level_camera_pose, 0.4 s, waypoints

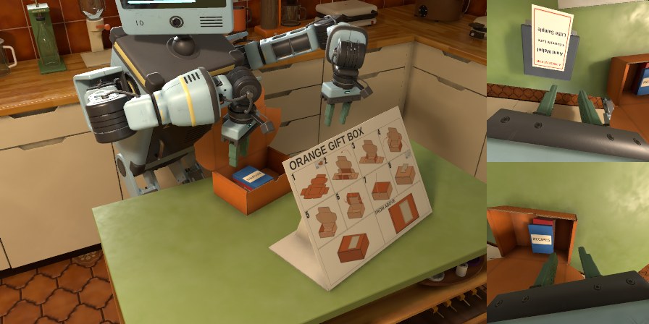R -27 601 1034, -9 99 13, -49 7 -87, 41. L 261 607 1247, -11 99 7, -92 -7 -38, 40. Base. Camera 762, -1 51 86, 100 2 0
R493650508491599513451507413041 L565652562489599507408493462040 B500500500

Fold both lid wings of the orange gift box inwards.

R477640501505599509521507403041 L543642564487599491406490532040
